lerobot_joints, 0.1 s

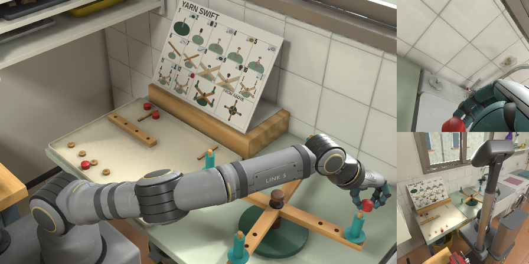R joints 76 63 72 54 -65 48 10, 532 -446 213, 12 -9 -99, 83 -54 15, 19, tips 12 23 104, 18 55 105, 3 54 105. Torso joints 579. Base. Camera -265 -717 991, 57 56 -61, 70 -72 0
{"j1.pos": 75.9, "j2.pos": 62.8, "j3.pos": 72.0, "j4.pos": 53.6, "j5.pos": -65.5, "j6.pos": 47.8, "j7.pos": 10.0, "grip.pos": 23, "thumb_x.pos": 12.2, "thumb_y.pos": 23.5, "thumb_z.pos": 104.1, "index_x.pos": 18.2, "index_y.pos": 55.0, "index_z.pos": 105.0, "middle_x.pos": 3.1, "middle_y.pos": 54.2, "middle_z.pos": 105.0, "t1.pos": 578.5, "forward.pos": 0.0, "left.pos": 0.0, "turn_left.pos": 0.0}

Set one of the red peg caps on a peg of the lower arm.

{"j1.pos": 80.3, "j2.pos": 61.4, "j3.pos": 72.1, "j4.pos": 61.2, "j5.pos": -65.9, "j6.pos": 43.3, "j7.pos": 13.7, "grip.pos": 5, "thumb_x.pos": 13.5, "thumb_y.pos": 37.5, "thumb_z.pos": 100.1, "index_x.pos": 17.6, "index_y.pos": 46.4, "index_z.pos": 102.2, "middle_x.pos": 3.6, "middle_y.pos": 49.7, "middle_z.pos": 103.4, "t1.pos": 578.5, "forward.pos": 0.0, "left.pos": -0.1, "turn_left.pos": 0.0}
